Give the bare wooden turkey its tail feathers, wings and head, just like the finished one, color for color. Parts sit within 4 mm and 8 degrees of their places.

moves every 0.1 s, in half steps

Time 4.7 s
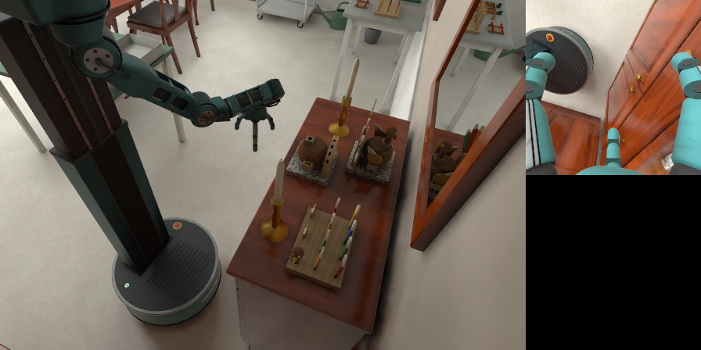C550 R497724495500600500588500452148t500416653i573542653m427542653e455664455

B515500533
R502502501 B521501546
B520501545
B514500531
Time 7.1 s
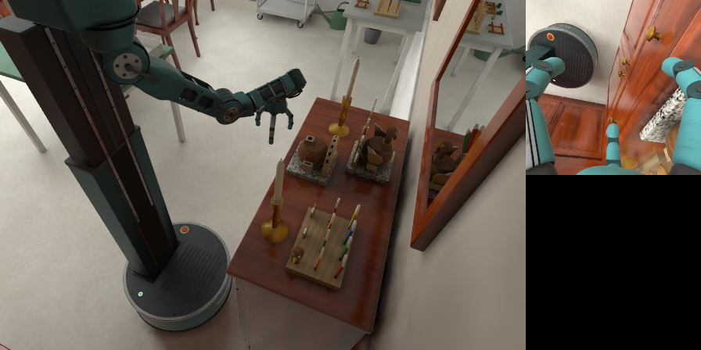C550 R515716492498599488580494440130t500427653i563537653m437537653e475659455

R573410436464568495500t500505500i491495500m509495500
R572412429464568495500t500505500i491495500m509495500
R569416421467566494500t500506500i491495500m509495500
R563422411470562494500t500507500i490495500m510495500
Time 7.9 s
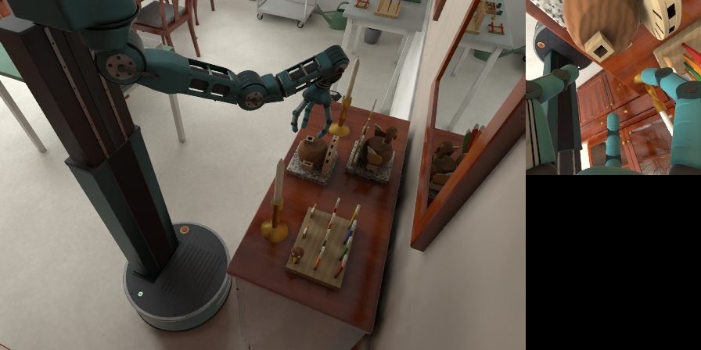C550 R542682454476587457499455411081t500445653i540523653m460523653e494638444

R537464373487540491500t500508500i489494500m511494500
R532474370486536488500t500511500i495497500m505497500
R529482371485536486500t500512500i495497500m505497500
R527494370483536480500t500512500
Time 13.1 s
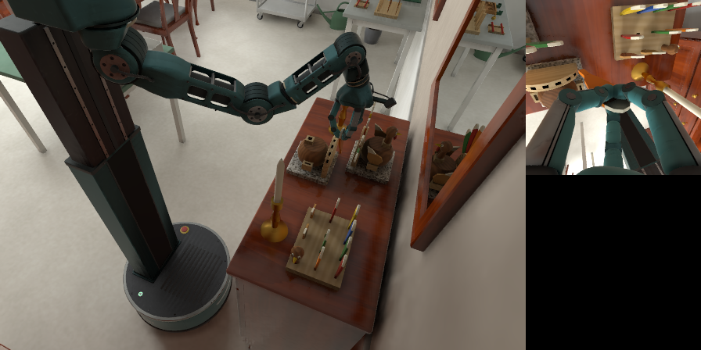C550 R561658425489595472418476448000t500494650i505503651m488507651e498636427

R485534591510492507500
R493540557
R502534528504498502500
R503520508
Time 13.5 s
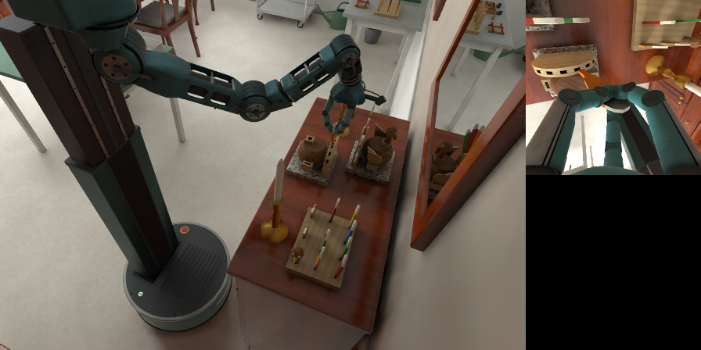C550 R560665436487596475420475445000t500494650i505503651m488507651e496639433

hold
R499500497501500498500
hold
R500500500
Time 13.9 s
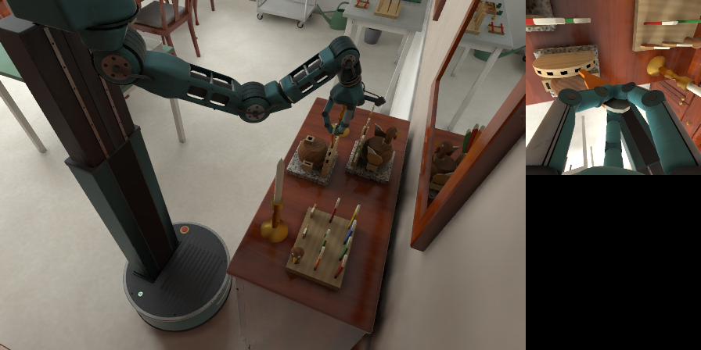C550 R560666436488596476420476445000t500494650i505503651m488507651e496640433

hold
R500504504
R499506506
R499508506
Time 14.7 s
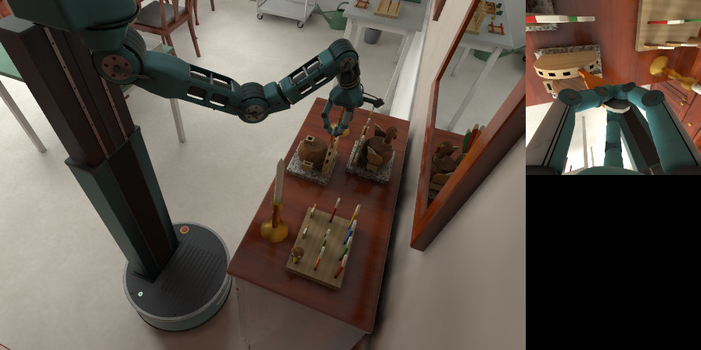C550 R560669437488596476420476445000t500494650i505503651m488507651e495641433

hold
hold
hold
R502508501
R504518504
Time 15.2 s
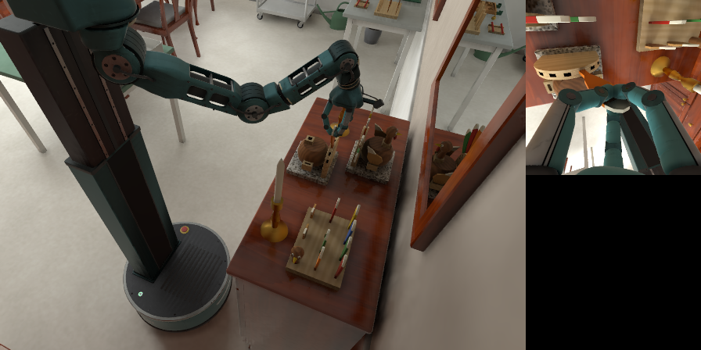C550 R560670438488596476420476445000t500494650i505503651m488507651e495641434

R504524506
R504522506
R503518504
R503514504
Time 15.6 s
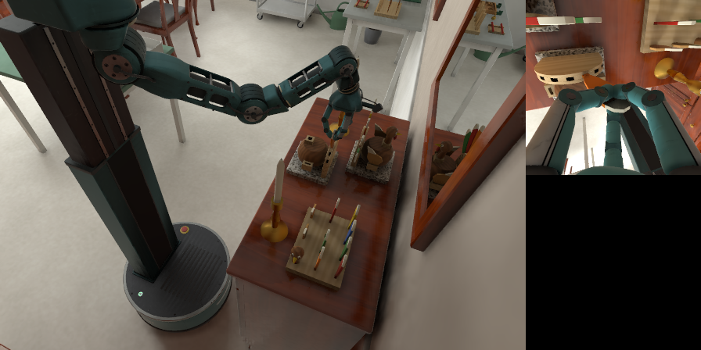C550 R561674439488596476420476445000t500494650i505503651m488507651e495642434

hold
hold
Rm533481472
R502504501t500515489i479488481m525486481
Rt500497498i499499495m507496495
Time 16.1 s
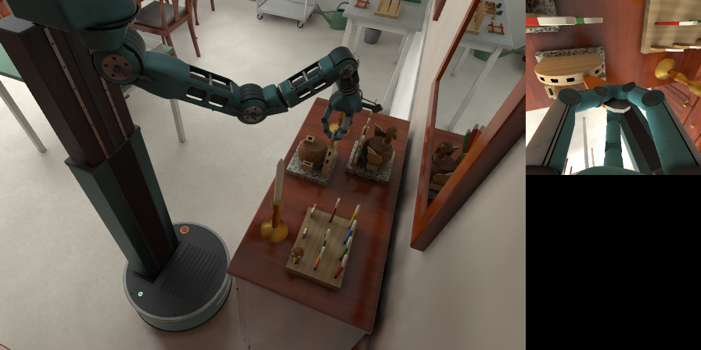C550 R561674439488596476420476445000t500494650i505503651m488507651e495642434

Rt500484502i514508501m492504501
Rt500483503i516509503m490506502
Rt500485503i517510504m489506502
Rt500494501i508505502m494503501
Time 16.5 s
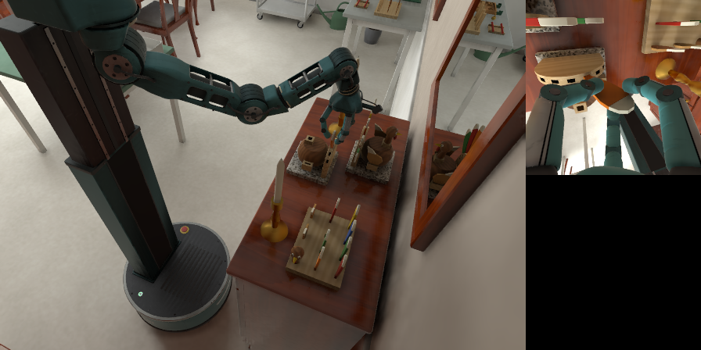C550 R561675439488596476420476445032t500476653i521512653m479512653e494642434

Ri502501500m499501500
hold
hold
R500490500t500497500i502501500m498501500
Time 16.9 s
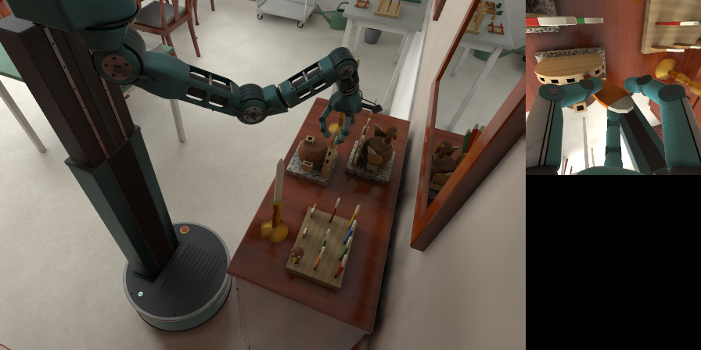C550 R561675439488596476420476445033t500475653i521512652m478513653e494642434

R499476497t500495500i504503500m496502500
R499462497
R497454492
R495448475496502496500
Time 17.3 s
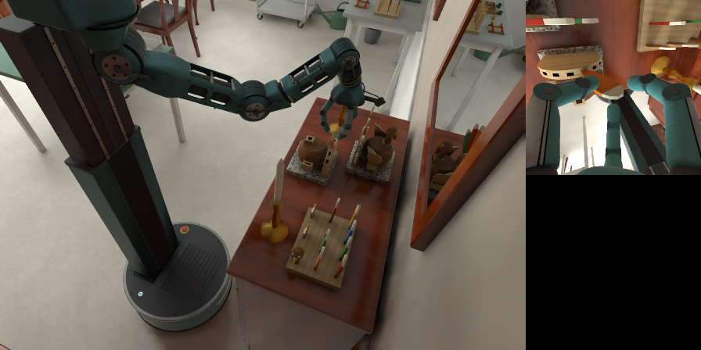C550 R561667438488596475420476445042t500470653i525515652m475515653e496639434

R493454452488502492500
R486490426479504487500
R479530409471504486500
R474558409468504484500
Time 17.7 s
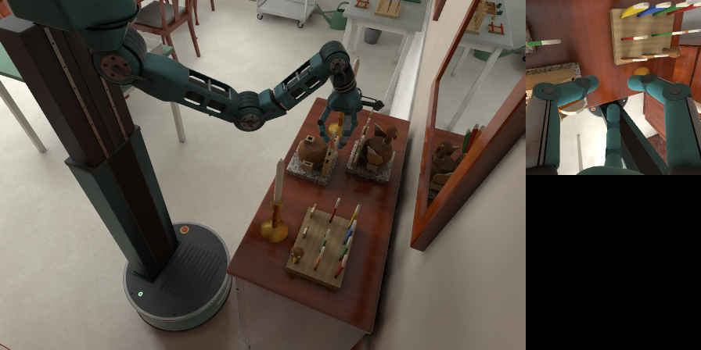C550 R558667422497592461416476451043t500470653i526515652m474515653e493646431

R478566419471504483500
R482562435476502486500
R486548453482500491500
R493526474489500495500
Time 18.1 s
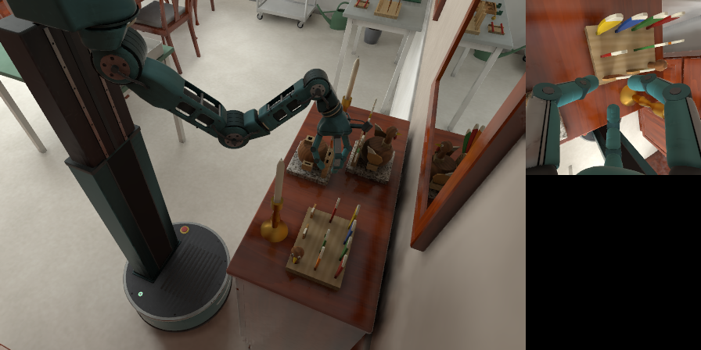C550 R554678409504585447414476456043t500470653i526515652m474515653e482660428

hold
hold
hold
B505500500
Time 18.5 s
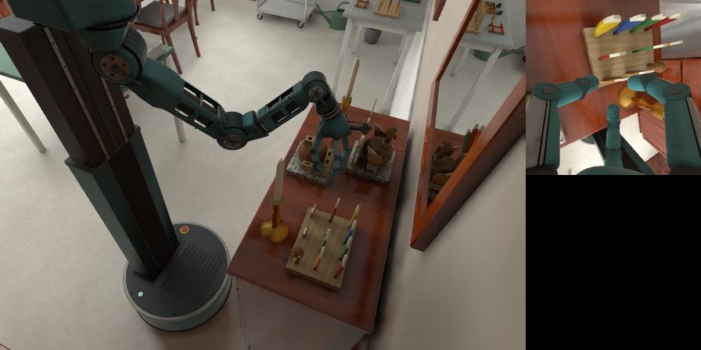C550 R554678409505584446413477456043t500470653i526515652m474515653e481661427

B517500500
R503502499 B533500499
B545500497
B549500496
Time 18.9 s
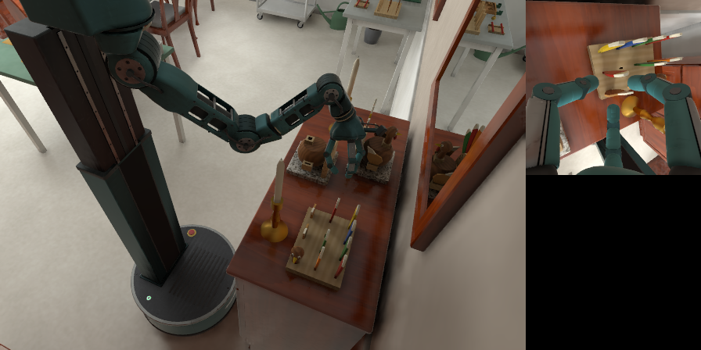C550 R567678404505584446414477455043t500470653i526515652m474515653e492661423

B544499496
B531499497
hold
hold
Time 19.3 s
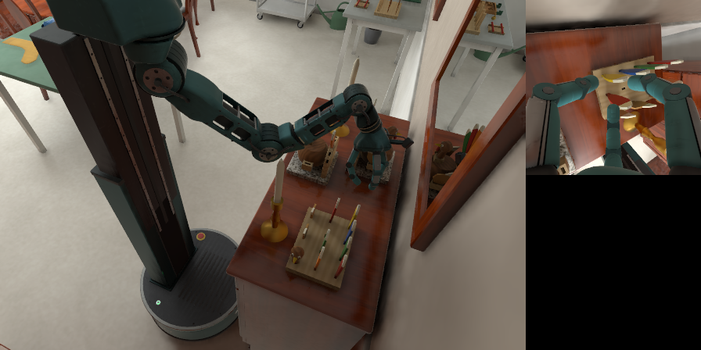C550 R579679397503585447413476456043t500470653i526515652m474515653e504661417

hold
hold
hold
hold
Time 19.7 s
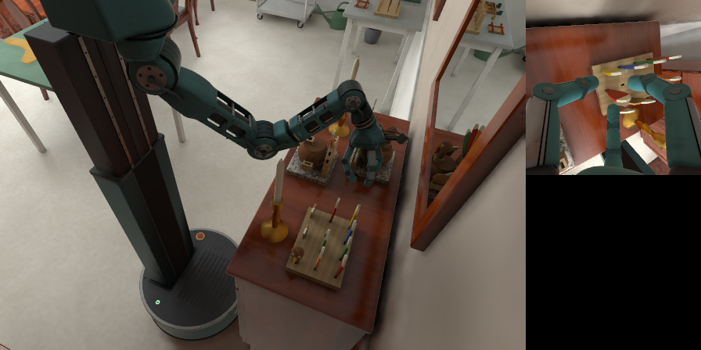C550 R577678399504584446413477456043t500470653i526515652m474515653e504661418

hold
hold
hold
hold
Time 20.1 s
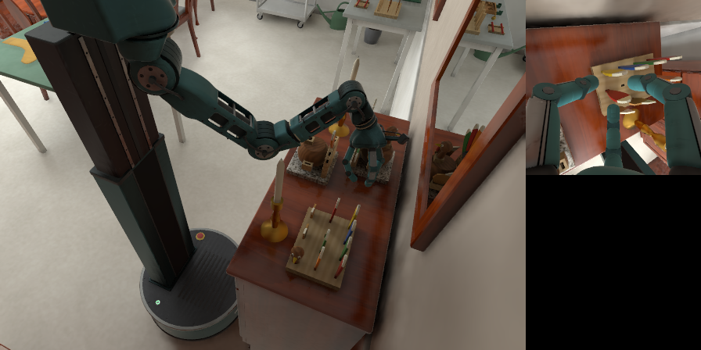C550 R577678399504584446413477456043t500470653i526515652m474515653e504661418

R501504498499500502500 B500500500
R503516490493500514500
R501528480487498529500
R501540471483498543500
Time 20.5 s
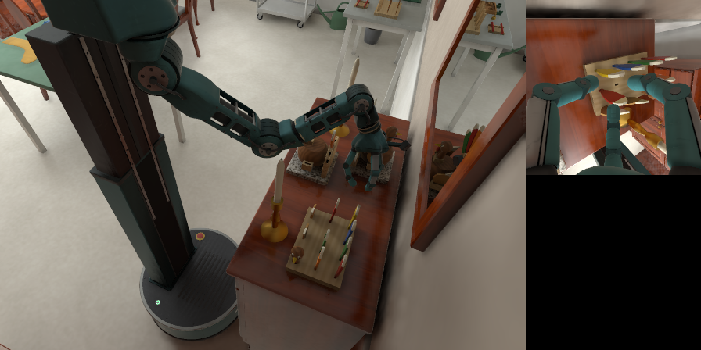C550 R577682396493581441418462457043t500470653i526515652m474515653e506659418

R502546465482500549500
R504538471485500542500
R505526476494500530500
R503516486499500515500
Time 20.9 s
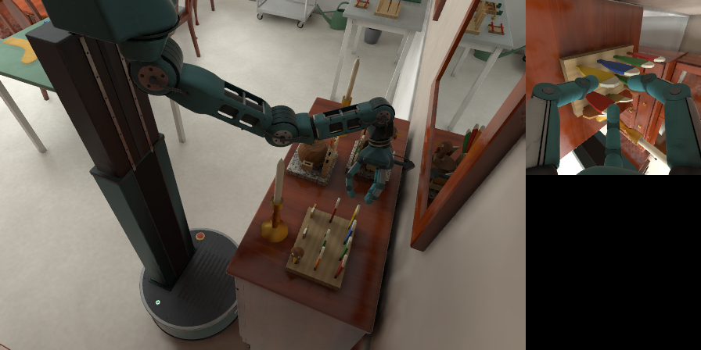C550 R577689390472571435432438462043t500470653i526515652m474515653e515647417

hold
R497502501500500500500
hold
hold
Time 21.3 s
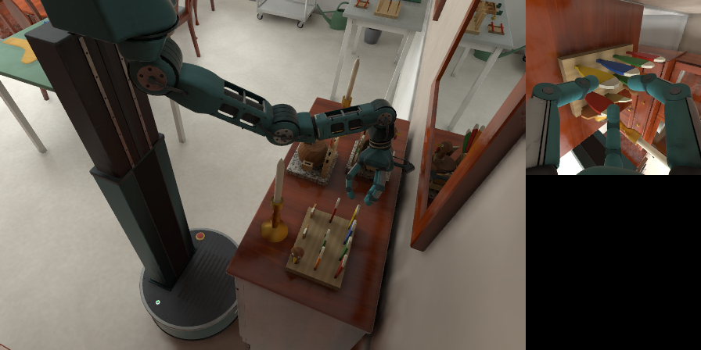C550 R576689390471570435432437462043t500470653i526515652m474515653e516646417

R498514495t500502500i499499500m502499500
R496528489t500505500i496498500m505497500
R494536486t500505500
R492534485t500505500i496498500m505497500
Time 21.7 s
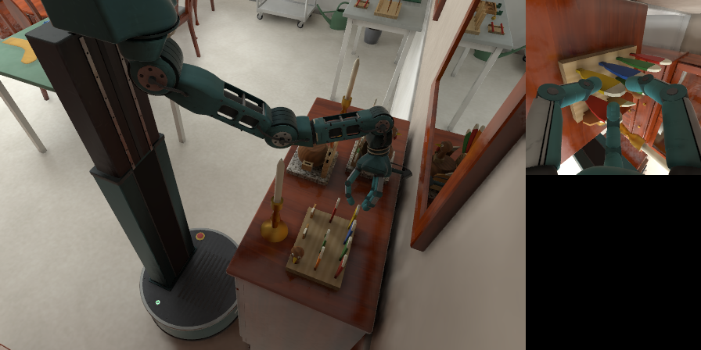C550 R576695388471570435432437462034t500475653i522513652m479512653e515648416

R494532486t500505500i496498500m505497500
R495530488t500505500i496498500m505497500
R497524492t500505500i496498500m505497500
R496518494t500505500i496498500m505497500
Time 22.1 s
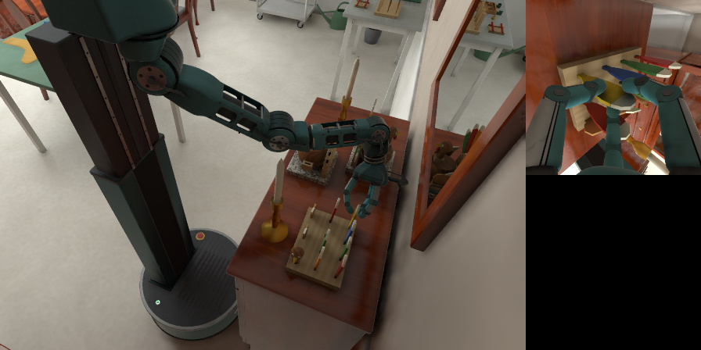C550 R575700386471570435432437462024t500480653i519511652m483510653e513650415

Rt500505500i496498500m505497500
Rt500505500i496497500m505497500
Rt500505500i496497500m505497500
R500500500t500505500i496497500m506497499
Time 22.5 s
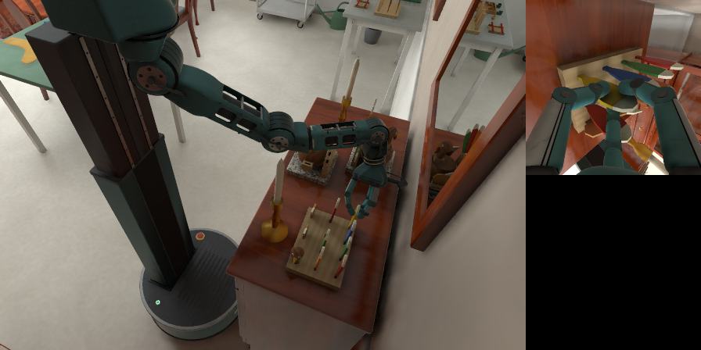C550 R575701385472571435432437462013t500486653i514508653m488507653e513650414

Rt500500499i495497500m501499499
Ri495497500
Rt500499499i494497499
Ri494497499
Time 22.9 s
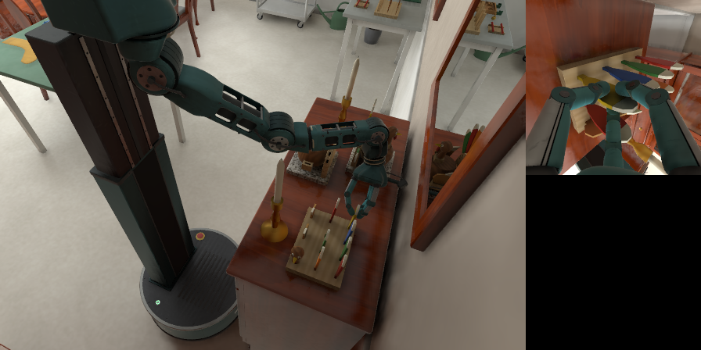C550 R575701385472570435432437462010t500486652i510506653m488507653e513650414

R500498500t500510495i486492491m516491491
R500488500t500521488i474485479m529483479
R500476500t500527482i467481467m537479467
R500468500t500522485i469482470
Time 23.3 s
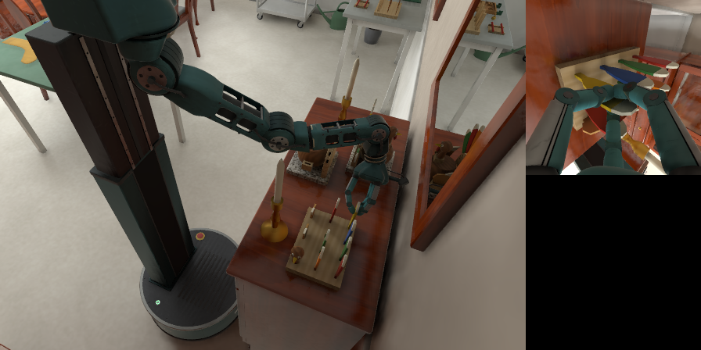C550 R575699385472571435432437462001t500494649i506503651m489507653e513650414

R502464501m537479467
R501456503
R498448513497498501500
R493438541
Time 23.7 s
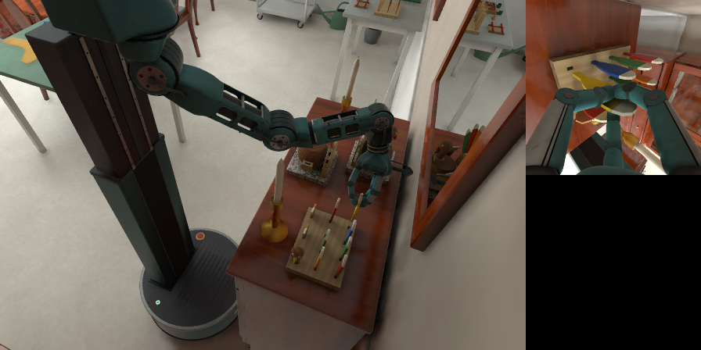C550 R575690386472570435432437462000t500494648i506503650m489507653e514649415

R491430572496498503500
R490424596498500504500
R490426609499502502500
R491428614500504500500
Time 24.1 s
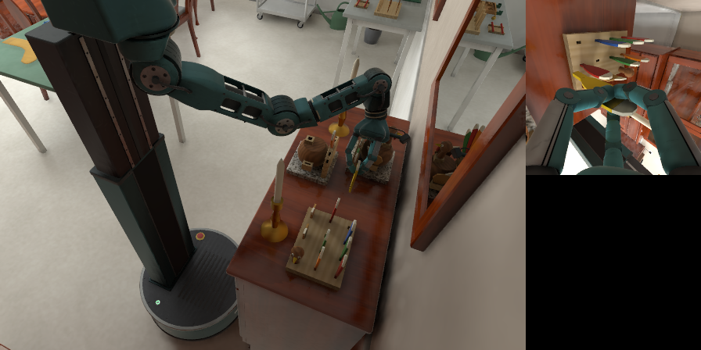C550 R572673407472569434433436462000t500494648i506503650m489507653e516645425

R493430615503506499500
R492434617504506496500
R491440619505504491500
R490450622504504488500
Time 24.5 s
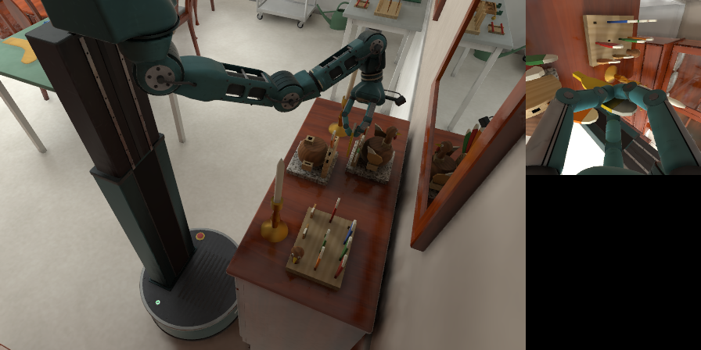C550 R571660432473572436429440463000t500494648i506503650m489507653e517634439

R487462623501502489500
R478494605499500497500
R471524579496496507500
R480538544495496509500
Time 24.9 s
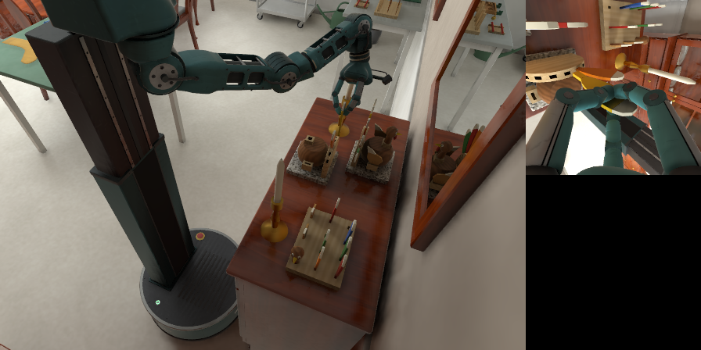C550 R566660452473571435429439463000t500494648i506503650m489507653e514628451

R493534514
R501522498
hold
hold
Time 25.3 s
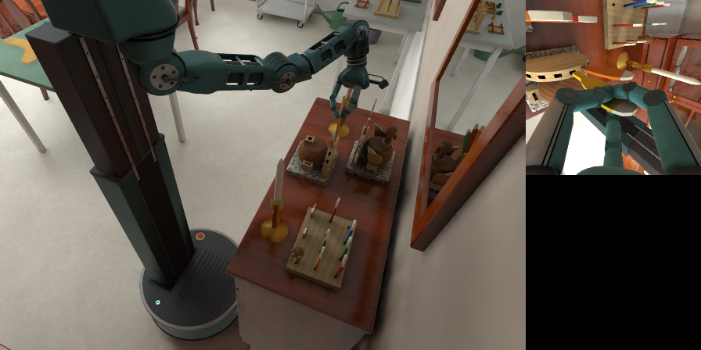C550 R566664453473570434430439463000t500494648i506503650m489507653e514628453

hold
R496504500
R492508498
R494512499
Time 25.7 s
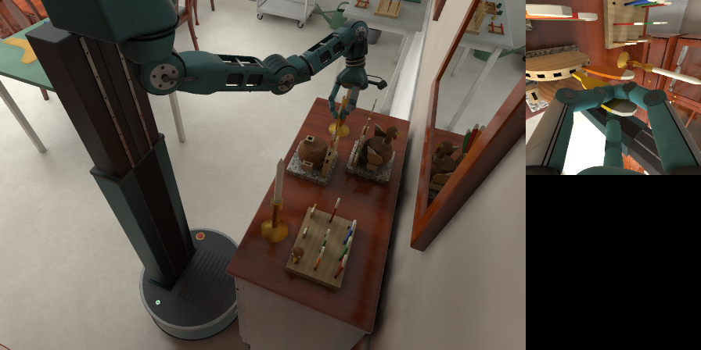C550 R565665453473570434430439463000t500494648i506503650m489507653e513630452

R498512499
R500512500
R500510500
R500508500
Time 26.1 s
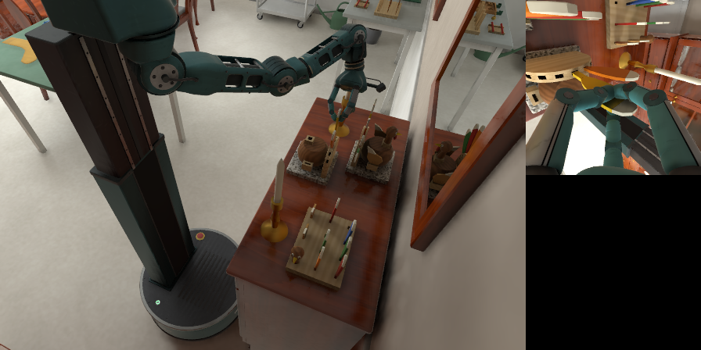C550 R565667453473570434430439463000t500494648i506503650m489507653e513631452

hold
hold
hold
R501508498
R504520497
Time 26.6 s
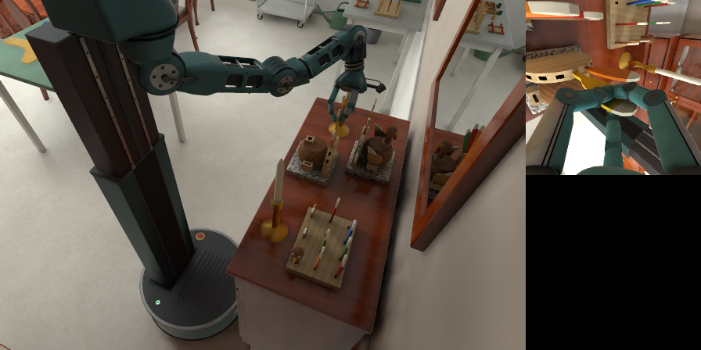C550 R565668452473570434430439463000t500494648i506503650m489507653e513631452

R505526498
R505522498
R505518498
R504514497
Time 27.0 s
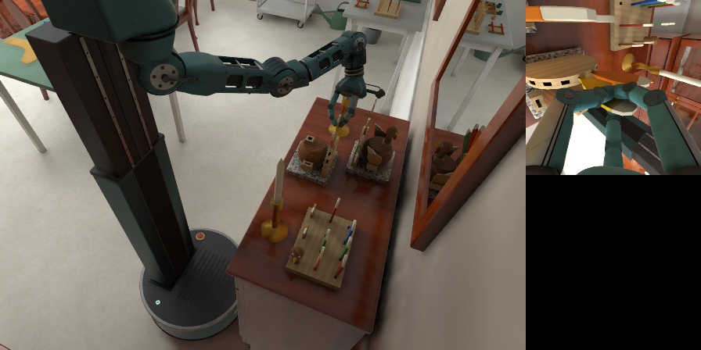C550 R566673452473570434430439463000t500494648i506503650m489507653e513632452

hold
hold
hold
R500502500t500511494i483490488m521488487
R500504500t500501500i499500500m501500500
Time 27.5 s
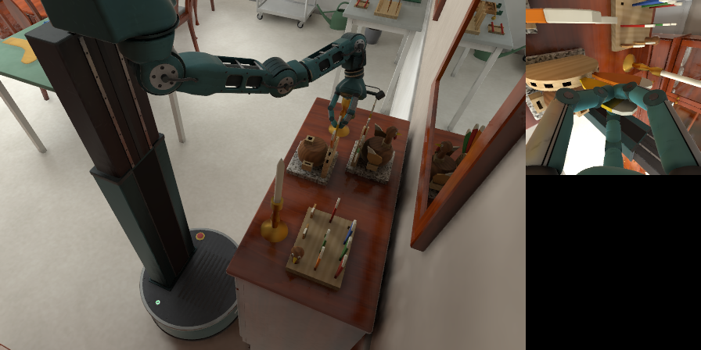C550 R567674452473570434430439463000t500494648i506503650m489507653e513632452

Rt500499500i501500500m499500500
Rt500499500i501501500m499500500
Rt500498499i501501499m500500499
Rt500498499i502501499m499501499
